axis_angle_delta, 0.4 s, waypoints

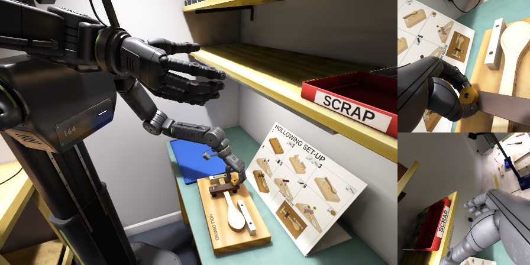R 515 -80 646, 74 65 -16, 59 -75 -30, 81, tips 13 -10 103, 18 89 104, 3 90 105, -11 90 102, -24 88 86. L 494 253 106, 1 -4 -100, -97 25 -2, 22, tips 13 -20 104, 20 -55 105, 5 -54 105, -8 -36 47, -18 -35 43. Base. Camera 619 -371 703, -34 80 -49, 93 35 -8

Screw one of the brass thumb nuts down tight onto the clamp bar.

right position: 0.0 0.0 0.0; rotation: 0.02 -0.98 -0.18 0.1
left position: 0.0 0.0 -0.3; gripper: 0.7; thumb: 0.2 -1.2 -0.3; index: -0.1 0.7 -0.2; middle: 0.0 0.5 -0.2; ring: 0.0 0.1 0.0; little: 0.1 0.1 0.1
base: 0.0 0.0 0.0
